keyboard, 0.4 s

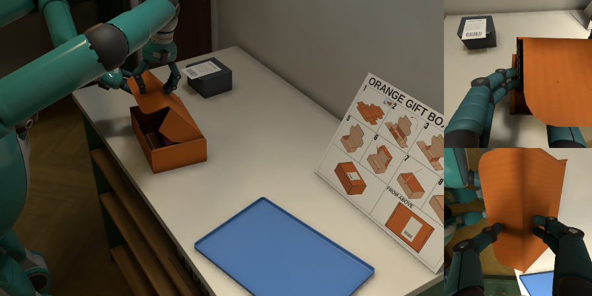R -191 750 1287, -18 98 2, 91 16 37, 50, tips 0 -35 146, 12 33 146, -12 33 147. L -236 818 1385, 75 60 27, 33 1 -94, 0, tips 0 9 145, 12 -8 146, -12 -6 147. Base. Camera 947, -1 60 80, 100 1 0

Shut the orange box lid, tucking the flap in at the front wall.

R> x1 L> a7 f1 s3 k1 z8 thumb 0 9 2 index 0 -8 1 middle 0 -8 2
